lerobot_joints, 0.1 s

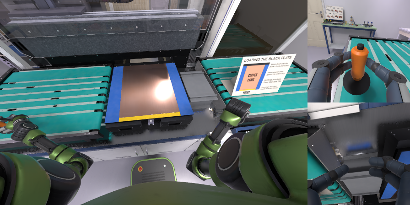R joints 41 0 137 -19 -97 -131, 380 -487 227, 34 0 -94, 4 100 2, 36, tips 0 -27 129, 12 26 130, -12 26 130. L joints 57 20 86 24 -26 73, 435 860 268, 5 98 -18, 100 -5 0, 22, tips 0 20 145, 12 -19 146, -12 -19 146. Torso joints 593. Base. Camera 104 -6 842, 56 -6 -83, -11 -99 0
{"right_j1.pos": 41.4, "right_j2.pos": -0.2, "right_j3.pos": 136.9, "right_j4.pos": -19.1, "right_j5.pos": -97.0, "right_j6.pos": -130.6, "right_grip.pos": 29, "right_thumb_x.pos": 0.0, "right_thumb_y.pos": -27.2, "right_thumb_z.pos": 129.4, "right_index_x.pos": 11.5, "right_index_y.pos": 26.1, "right_index_z.pos": 130.3, "right_middle_x.pos": -11.5, "right_middle_y.pos": 25.8, "right_middle_z.pos": 130.4, "left_j1.pos": 57.2, "left_j2.pos": 19.9, "left_j3.pos": 86.4, "left_j4.pos": 24.2, "left_j5.pos": -26.4, "left_j6.pos": 73.3, "left_grip.pos": 17, "left_thumb_x.pos": 0.0, "left_thumb_y.pos": 20.0, "left_thumb_z.pos": 144.8, "left_index_x.pos": 11.5, "left_index_y.pos": -19.5, "left_index_z.pos": 146.0, "left_middle_x.pos": -11.5, "left_middle_y.pos": -18.8, "left_middle_z.pos": 145.9, "t1.pos": 592.9, "forward.pos": 0.0, "left.pos": 0.0, "turn_left.pos": 0.0}

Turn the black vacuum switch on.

{"right_j1.pos": 46.7, "right_j2.pos": -0.2, "right_j3.pos": 134.7, "right_j4.pos": -27.1, "right_j5.pos": -95.6, "right_j6.pos": -146.4, "right_grip.pos": 29, "right_thumb_x.pos": 0.0, "right_thumb_y.pos": -27.2, "right_thumb_z.pos": 129.1, "right_index_x.pos": 11.5, "right_index_y.pos": 26.2, "right_index_z.pos": 130.2, "right_middle_x.pos": -11.5, "right_middle_y.pos": 26.0, "right_middle_z.pos": 130.3, "left_j1.pos": 57.5, "left_j2.pos": 20.3, "left_j3.pos": 85.4, "left_j4.pos": 23.7, "left_j5.pos": -25.1, "left_j6.pos": 73.7, "left_grip.pos": 6, "left_thumb_x.pos": 0.0, "left_thumb_y.pos": -8.1, "left_thumb_z.pos": 131.8, "left_index_x.pos": 11.5, "left_index_y.pos": 4.8, "left_index_z.pos": 135.8, "left_middle_x.pos": -11.5, "left_middle_y.pos": 6.1, "left_middle_z.pos": 134.9, "t1.pos": 592.9, "forward.pos": 0.0, "left.pos": 0.1, "turn_left.pos": 0.0}
